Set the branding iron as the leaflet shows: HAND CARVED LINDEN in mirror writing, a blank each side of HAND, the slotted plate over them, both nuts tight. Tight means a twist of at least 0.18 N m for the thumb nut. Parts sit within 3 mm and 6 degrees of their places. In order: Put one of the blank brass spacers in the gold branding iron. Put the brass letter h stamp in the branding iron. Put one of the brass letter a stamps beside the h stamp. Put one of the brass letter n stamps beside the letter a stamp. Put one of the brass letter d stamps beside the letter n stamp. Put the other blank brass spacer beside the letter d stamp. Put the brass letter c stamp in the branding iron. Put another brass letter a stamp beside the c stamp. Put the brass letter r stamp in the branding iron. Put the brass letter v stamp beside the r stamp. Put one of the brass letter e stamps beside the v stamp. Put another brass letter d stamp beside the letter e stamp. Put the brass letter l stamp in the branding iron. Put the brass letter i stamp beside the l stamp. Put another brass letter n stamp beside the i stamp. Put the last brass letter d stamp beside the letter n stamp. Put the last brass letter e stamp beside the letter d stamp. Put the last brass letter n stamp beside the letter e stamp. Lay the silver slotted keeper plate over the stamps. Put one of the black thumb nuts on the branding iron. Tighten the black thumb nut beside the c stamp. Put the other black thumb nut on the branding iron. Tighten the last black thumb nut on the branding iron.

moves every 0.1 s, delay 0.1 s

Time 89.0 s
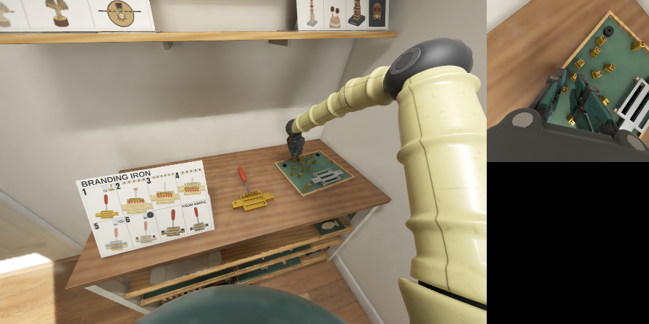C540 R577648448530590532572500431019e587520341

hold
hold
R502506503500499500500
R504511506
R504515505500499500500
R502516502
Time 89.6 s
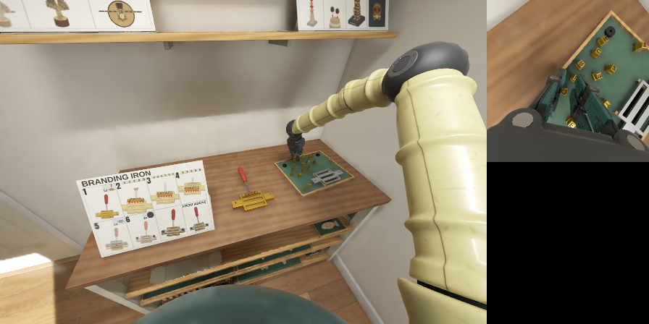C540 R578650449530590532573500431019e587522342

R500513500501499500500
R499507500
R499504499
R499501499500500500481
hold
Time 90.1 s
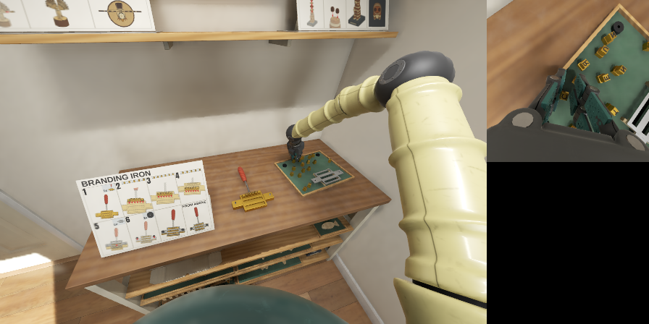C540 R579656449530590533574500432019e586525344

hold
R500500500
R500498500
R500490500e505496497
R498481499500499500500e507490493
